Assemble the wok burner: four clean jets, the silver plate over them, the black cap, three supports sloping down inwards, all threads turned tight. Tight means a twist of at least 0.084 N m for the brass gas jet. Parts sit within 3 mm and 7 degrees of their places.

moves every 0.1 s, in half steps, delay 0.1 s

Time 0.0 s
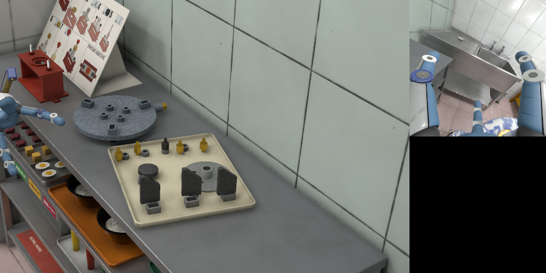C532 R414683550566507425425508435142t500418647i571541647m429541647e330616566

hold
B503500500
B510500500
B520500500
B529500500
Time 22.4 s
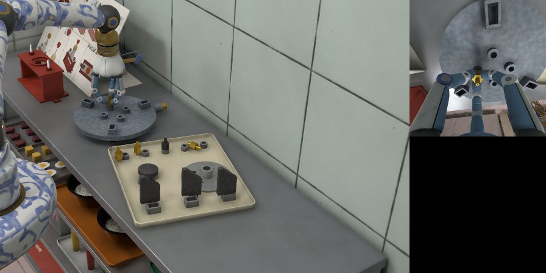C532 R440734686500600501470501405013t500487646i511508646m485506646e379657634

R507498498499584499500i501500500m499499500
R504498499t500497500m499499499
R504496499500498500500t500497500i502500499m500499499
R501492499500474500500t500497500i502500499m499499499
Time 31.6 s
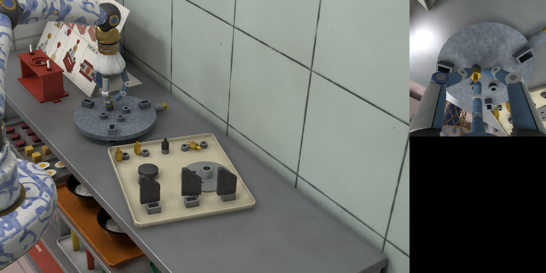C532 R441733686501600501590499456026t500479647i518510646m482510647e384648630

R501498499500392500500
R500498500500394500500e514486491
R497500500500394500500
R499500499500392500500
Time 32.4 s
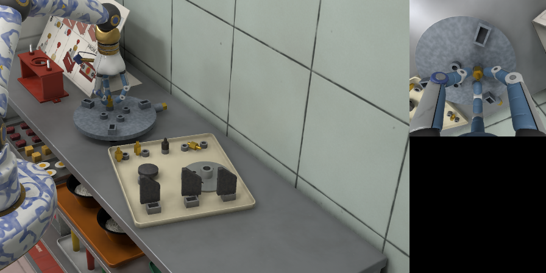C532 R441732686501600501544499590027t500479646i518511647m482511647e393641626

R499504499500404500500t500502500i497498500m502499500
R500506500500426500500t500505500i495497500m504497500
R500506500500450500500
R500506500500470500500t500505500i499500499m504497500
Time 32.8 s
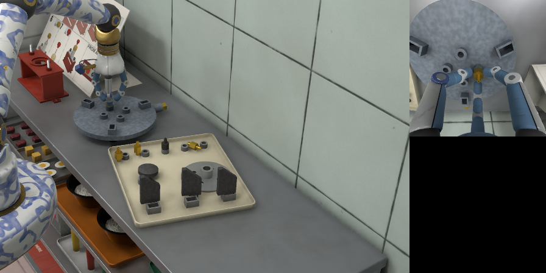C532 R441733686501600500488500599023t500481646i517510647m483510647e396640625

R499504499500484500500t500505500i500500499m504498500
R501504499500494500500t500499500m505498500
Rt500504498i492495497m506497497
Rt500511493i482489490m515491490
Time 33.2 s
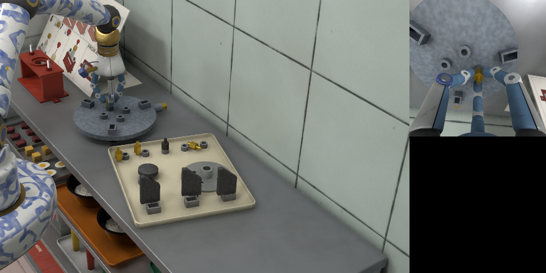C532 R441734686501600500473500596018t500485647i517510647m487508647e397640625

Rt500519489i474485483m523486482
R499500499500504500500t500516491i477486485m521488485
R500498500500528500500t500512494i482488489m518492489
R501498499500556500500i483488490e483510509
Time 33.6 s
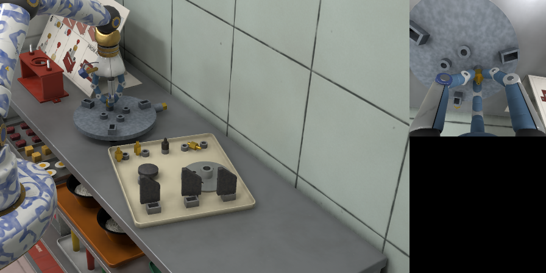C532 R441734686501600500474500597013t500486645i513509646m488506646e397640625

R501498499500584500500t500514493i482487489m519492489
R501498499499604499500t500516491i479486486m521490486
R503500500499614499500t500518490i476484484m524489484
R503498500501614499500t500519489i475484482m525489483
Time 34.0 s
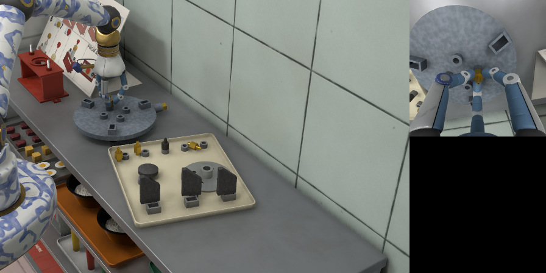C532 R441734686501600500530500595013t500486645i514509646m488506646e393642627

R503498500501614499500i475484483e475516512
R503498500501614499500
R504498501500614500500
R504498501500614500500
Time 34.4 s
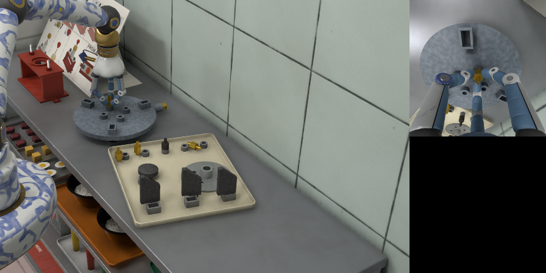C532 R440735686501600500595499532013t500486645i514508646m488505645e387646629

R504498501500614497500e479522510
R504498501500614497500
R507498501501614499500
R507498501501614499500i477484484m526491484e485520510
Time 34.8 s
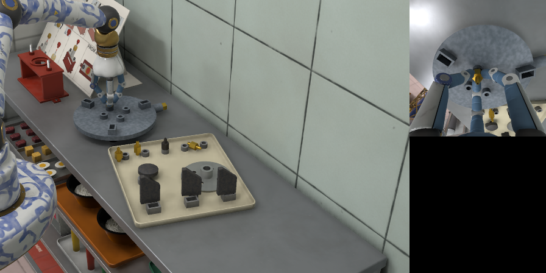C532 R440735686501600500588500452013t500485646i512508646m487504646e383650631

R508498500500614500500
R508498500500614500500
R508498500500614497500t499520489i479483484m527492483e486524509
R508498500500616497500
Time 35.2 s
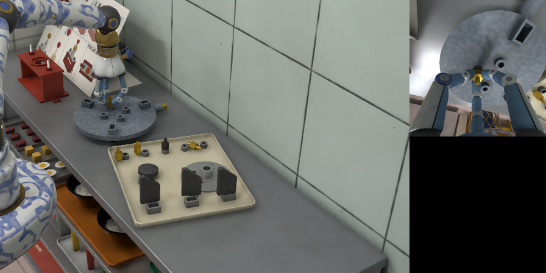C532 R440735686500600501533501406013t500486646i512508646m487505646e381653632

R508498500501616499500
R513498498500610500500t499519489i475485482m524487483e493522507
R513498496499582499500t499519489i470489481m520484484
R511498494499552499500i467493481m516482486
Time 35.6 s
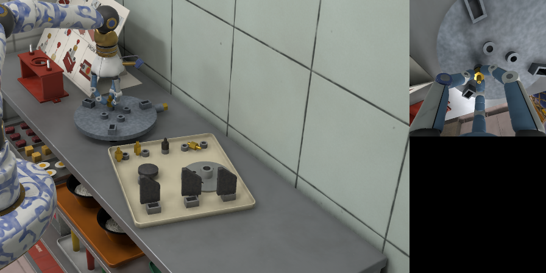C532 R440735687500600500448501415015t500486645i521501646m495511645e378659634

R500498497500486500500i465496480m514481486
hold
Rt500518490i463497480m514481486
hold
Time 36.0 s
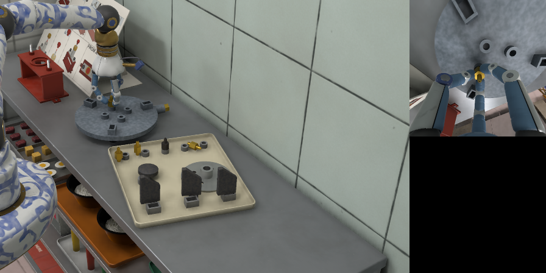C532 R440735687501600500448501414014t500487645i521501646m494509645e378658634

Ri463498480m514482486
Rt500512494i473497488m511490492
Rt500503498i493499498m503498498
Rt500499500i501500500m500502500
Rt500499500i501501500m499502500
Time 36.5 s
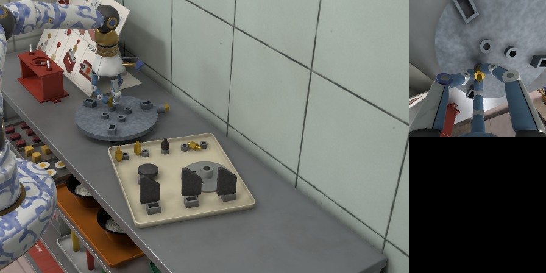C532 R440735687501600500449501414016t500485646i523502647m492507645e378658634

R503498497t500499500m499502500
Rt500498500i501502500m498502500
Rt500497499i502503499m497502500
Rt500497499
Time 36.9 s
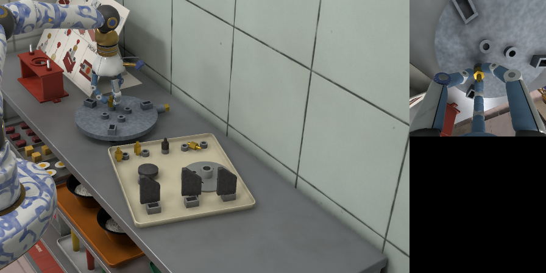C532 R440735687501600500448501414021t500482646i524503647m490509645e378658634

R500496500i500501500
R500484500m499501500
R500468500t500496501i499504501m493503501
R501464499501494501500t500496501i498506500m491503501
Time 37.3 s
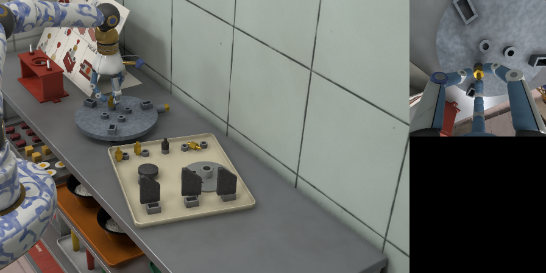C532 R440731687501600500448501414025t500480645i524505647m487510645e379656633

R504468496500486500500t500496501i498506500m492502501
R513478493500474500500i498504500m495501501e508490497
R521486487500460500500i499503500e514490497
R531492480500442500500e520488497
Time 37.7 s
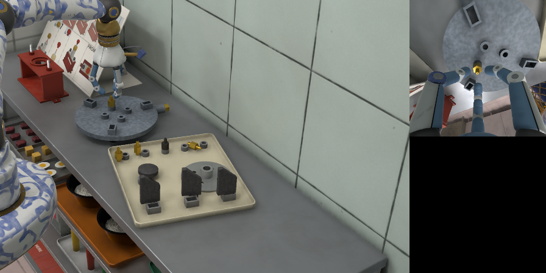C532 R443726685501600501465501406033t500476646i522511647m479512646e380653632

R536496477500428500500t500499500
R542500474500414500500
R548504471500402500500
R550506468500396500500
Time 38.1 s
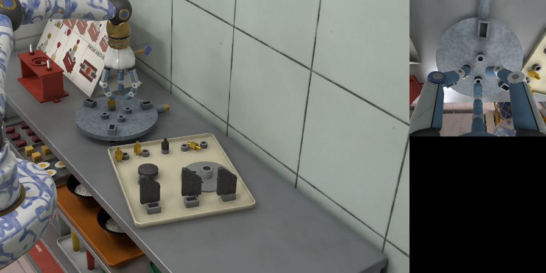C532 R451726680500600501525501403034t500475646i522512647m479513646e387649631

R550508468500394500500e539486491
R550508468501394499500e539488491
R550508468501394499500e542486488
R552508470500394500500
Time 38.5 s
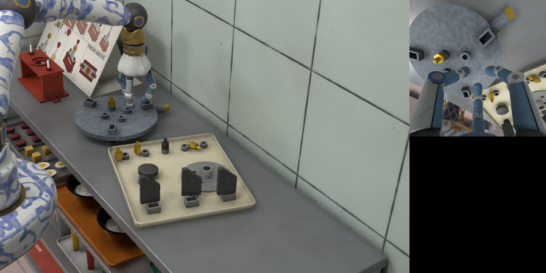C532 R462728673500600501586500449034t500475646i522512647m479513646e396646629

R552510470500396500500
R552510470501396499500
R549510470501394499500e546492484
R549512470500392500500e546496484
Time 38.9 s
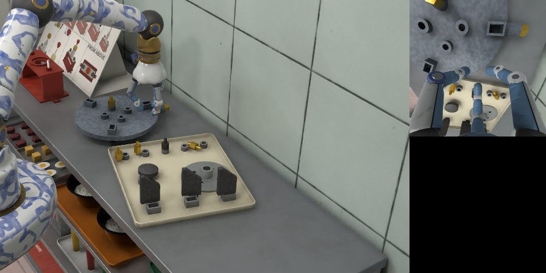C532 R473730666500600501597499522034t500475646i522512647m479513646e407644625

R550512468500394500500e549498484
R550512468500396500500
R549514470501394499500
R550514471501394499500
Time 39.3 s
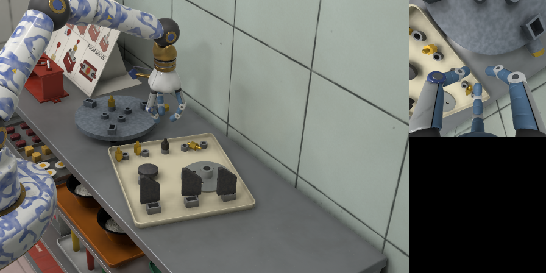C532 R484733660500600501554499584034t500475646i522512647m479513646e418643621

R549514470500394500500
R549514470500394500500e549508478
R549514470501394499500e546510478
R546514472501394499500
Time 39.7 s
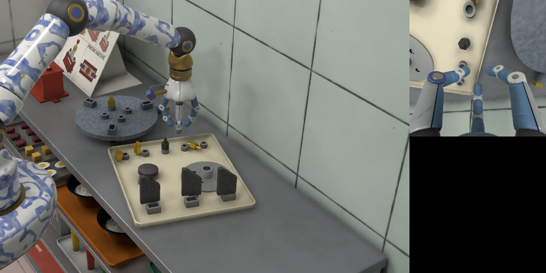C532 R495736653500600500479500598034t500475646i522512647m479513646e428645616

R542514474500396500500
R538512478500404500500
R532512481501416499500
R527510484501430499500
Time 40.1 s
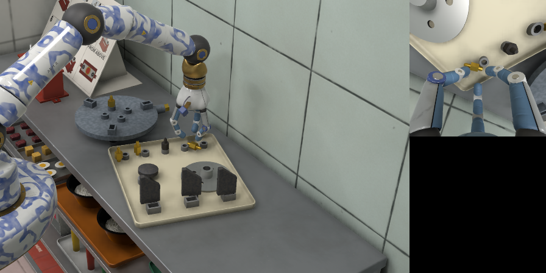C532 R503739648500600500421500562034t500475646i522512647m479513646e437647610

R521508487501444499500
R514508491500464500500
R508506494500478500500e506506500
Re500504503
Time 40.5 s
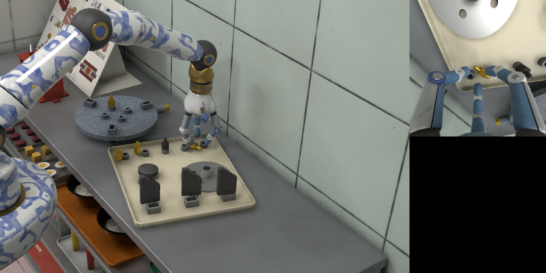C532 R507741646500600500407500537034t500475646i522512647m479513646e441648608

hold
R500500500500500500500
hold
hold
R497508500500506500500
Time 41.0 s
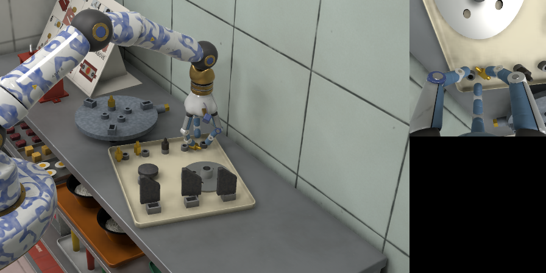C532 R507741646501600500406500534034t500475646i522512647m479513646e441649608

R497516500500510500500
R497520500500510500500
R497522500t500502500i497499500m502499500
R500520500501502499500t500504500i495497500m504497500
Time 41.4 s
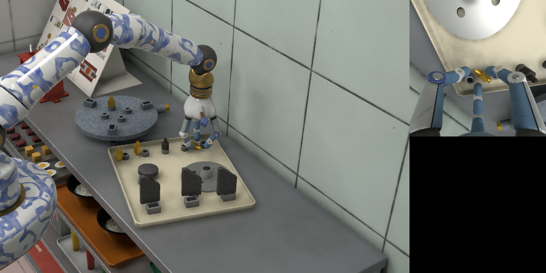C532 R506745646500600500408500540033t500475646i521512647m479512646e441650609

R500514500
R500506500t500504500i496497500m504497500
R500502500t500501500i498499499m501499499
Rt500503498i494497497m505497497
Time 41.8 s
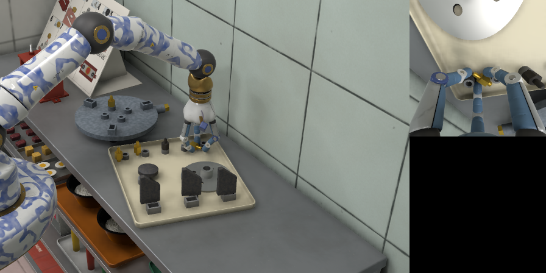C532 R506747647501600501408501540025t500480646i518510647m482510647e441651609

Rt500506497i489494494m510495495
Rt500508496i487493493m513493494
hold
hold
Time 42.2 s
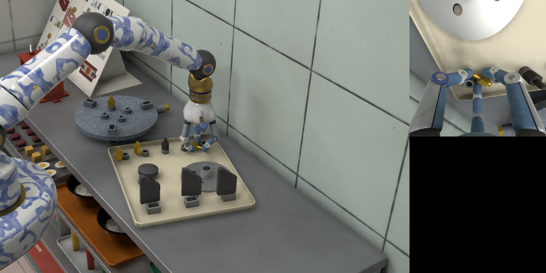C532 R506747647501600501408501540021t500482645i516508645m484508645e441651609

hold
Ri487495494
hold
hold
hold
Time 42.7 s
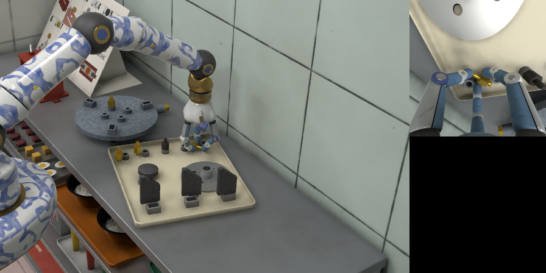C532 R506747647501600501408501540021t500482645i516508645m484508646e441651609

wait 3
R500500503500496500500
R499500504500492500500
R497498503500492500500
R497498503500494500500t500505498i490497496m509496496
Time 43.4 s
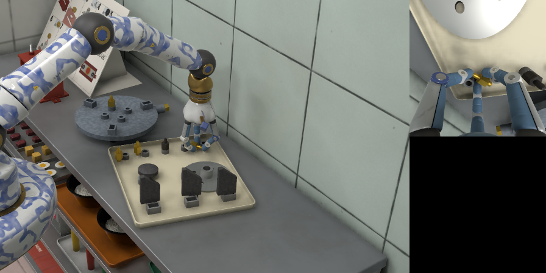C532 R506747647501600501407501536021t500482645i516508645m484508645e441651610

Rt500502500i497499499m503499499
R499500501500498500500t500499500i501500500m500501500
Rt500499500i501500500m499501500
Ri501500500
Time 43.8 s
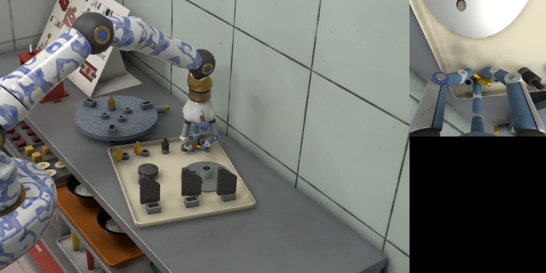C532 R506747647501600501406501534024t500480645i518508646m482509646e441651610

hold
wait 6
R501500499500504500500
R503500497500508500500t500500502i498501501m502500501
Rt500499501i497501500m502500500
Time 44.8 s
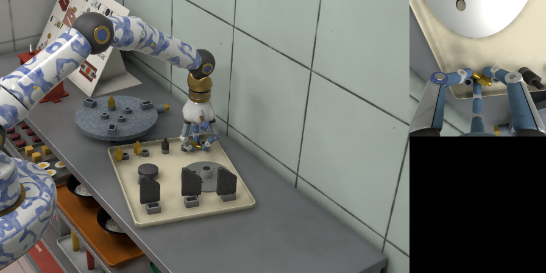C532 R506747647501600501407501536025t500480645i518509646m482509646e441651610

Rt500503499i493498497m506497497
R501500499t500506497i489495495m510495495
Rt500506497i490495495m510495495
hold
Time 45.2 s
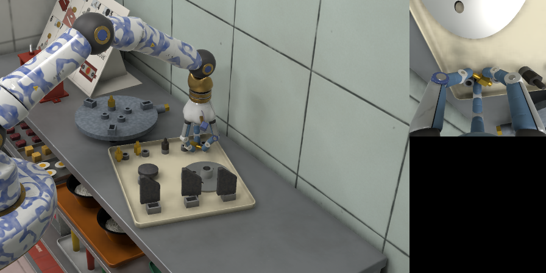C532 R506747647501600501407501538021t500482645i516508646m483508646e441651609

hold
hold
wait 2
R500484500t500503499i491497496m509496496
R497468503
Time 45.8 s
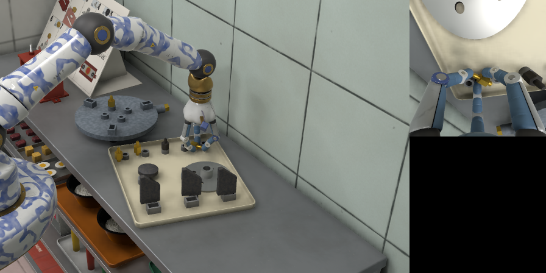C532 R506747647501600501407501537021t500482645i516508646m483508646e441651609

R485458510498498493500
R469458520497496486500m509497496
R448456533494494475500
R433460543492490465500e390442536
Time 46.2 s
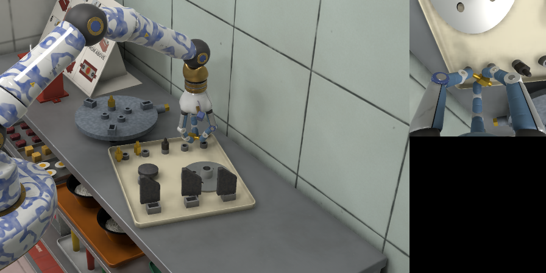C532 R502738650508600500407508536021t500482645i516508646m483508645e431641611

R423464551491488461500m508497496e375454540
R419468552489488459500i492498496
R417472554487488456500
R417476556487488456500
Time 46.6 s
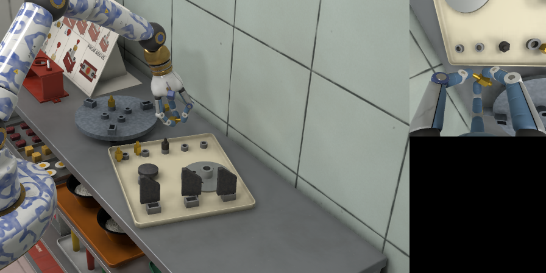C532 R487731661536593496411536527021t500482645i516508645m483508645e405634619

R417480556485488458500m508497497
R419482555485490458500e363546537
R420486556484490456500
R422492555484490456500
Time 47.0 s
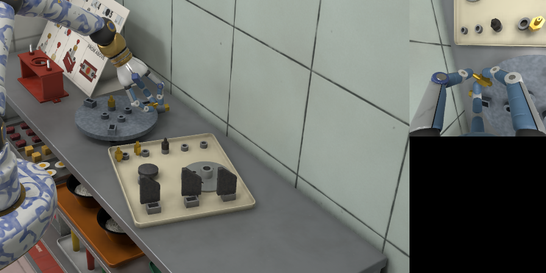C532 R470726673563577491424564515021t500482645i516508645m483508646e377642626

R433500546484492459500m509497496
R447508538485494463500
R465514525488494472500
R482516513493496482500
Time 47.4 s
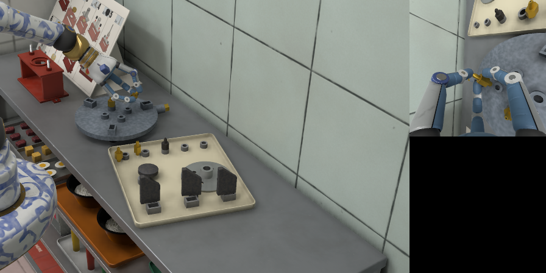C532 R458726681581558489442582505021t500482645i516509645m483509646e363655629

R493512504
hold
hold
R501500499500500500500
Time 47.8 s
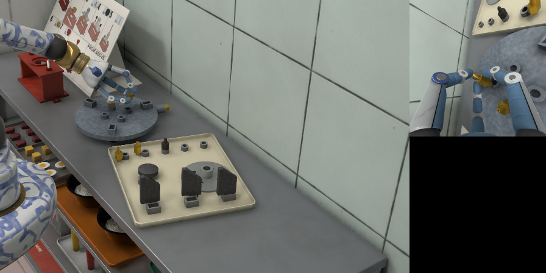C532 R455728683585551488449586501021t500482645i516509645m483509645e359661630

Ri492498497
R504506499499504496500t500502499
R506512497497506494500m508498497
R504516499497506497500
R501516499499504499500i493498498
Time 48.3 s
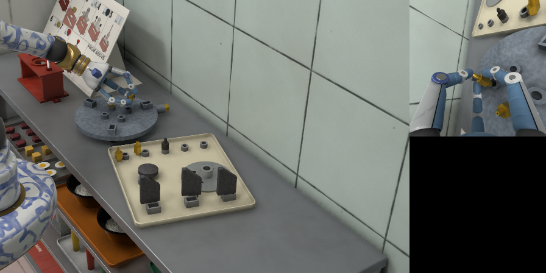C532 R456729683586548485451587501021t500482645i516509645m483509646e360665632

R501512499
R501510499
R500508500i492498497
R497506500
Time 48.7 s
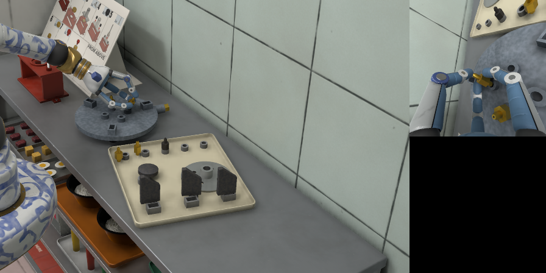C532 R456732683586548484452588502021t500482645i517509646m483509646e360666632

R494502500
R492500500
R490498502t500502499
R487496502
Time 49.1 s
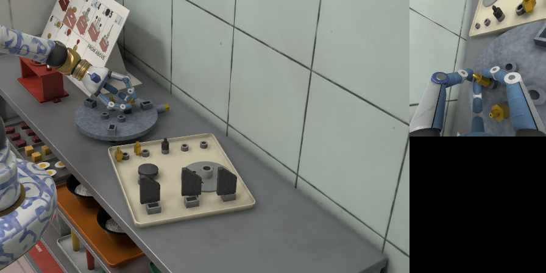C532 R455732683586548484452588502021t500481645i516509646m483508646e359667632

R486496503
R489498503m507499497
Ri494498497
R497500500t500504499i494498498
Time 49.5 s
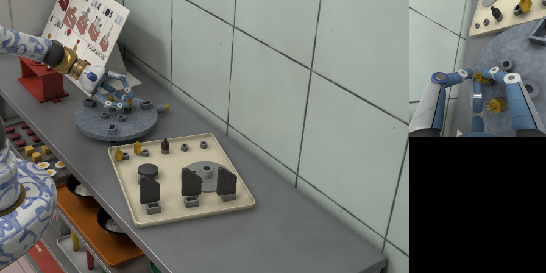C532 R453732683586548484452588502019t500481645i515508645m485508645e358666632

hold
Rm506498498
Rt500502499i496498498m504499498
R500498500t500501499i499499499m502500499
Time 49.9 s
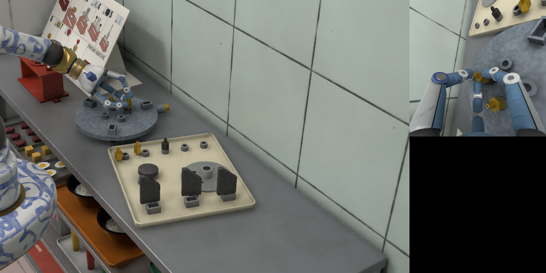C532 R452732683586548484452588502019t500482645i514508646m485508645e358666632

Rt500499500i501500500m499500500
Rt500499500i501501500m499501500
Rt500498500i502501500m498501500
R500498500502500507500
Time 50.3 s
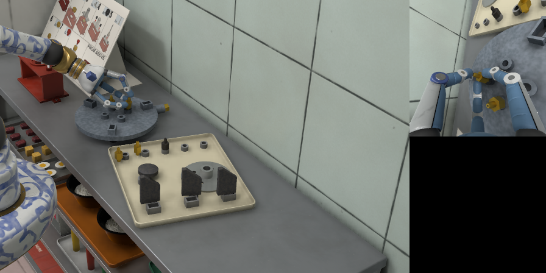C532 R452732683586548484452588502021t500481645i516509646m484508645e358666632

R503498500503500514500
R504496499505500527500t500499501i502502501m498501501e530452495
R504496499506500540500t500498501i503502501m497502501
R504496499511500549500t500498501
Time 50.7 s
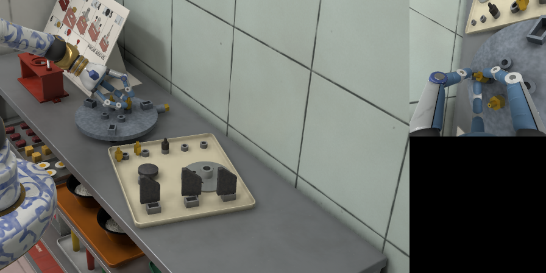C532 R453731683581557485443582503024t500479645i517510646m483509645e361661631

R506494497512500554500m498502501
R506494497511500555500
R507496498511500555500i501501500
R508498500512500556500
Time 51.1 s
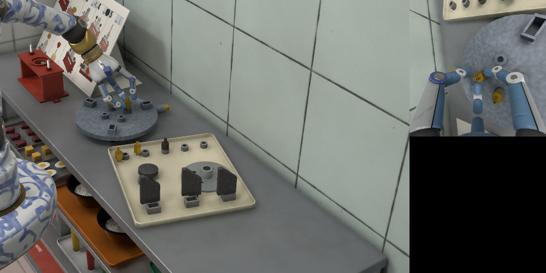C532 R453731683551586491415551508030t500477646i519511646m480511647e384641626

R508500500512500556500t500499500
R507502498511500552500
R507502498509500548500e583502486
R506502500506500537500
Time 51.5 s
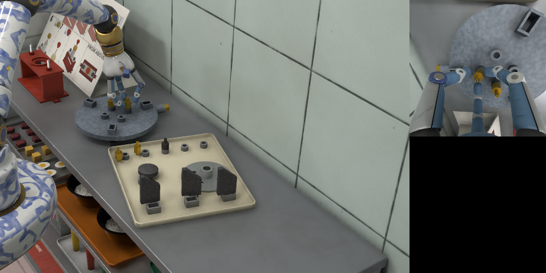C532 R454732683516599498402516511031t500477646i520512647m480512647e404638622

R504504499505500524500
hold
R501500499501500504500
R500500500
